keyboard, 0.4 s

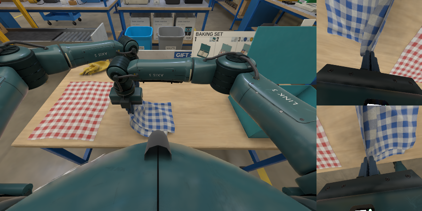R -118 413 297, -3 100 0, 100 3 2, 4. L -109 415 442, 1 100 -1, -100 1 -3, 2. Base. Head 0 52. Camera 543, 0 78 62, 100 0 0

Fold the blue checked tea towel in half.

R> d17 f7 s1 e1 x3 L> d17 f8 s1 x2
